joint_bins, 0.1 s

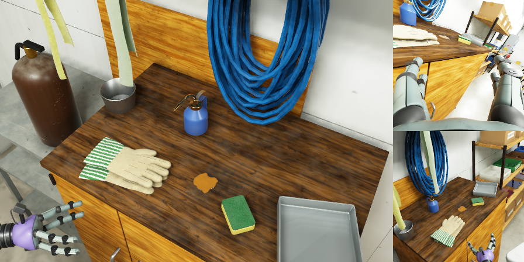R joints -27 -25 18 129 102 -88 -6, 356 -7 1247, 67 -74 -7, -67 -65 35, 126, tips 18 -74 147, 18 74 147, -18 74 147, -18 -74 147. Torso joints 413. Camera 100 -536 2119, 59 36 -72, 52 -85 -1

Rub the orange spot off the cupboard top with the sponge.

128 128 128 128 128 128 128 255 128 128 128 128 128 128 128 128 128 128 128 128 135
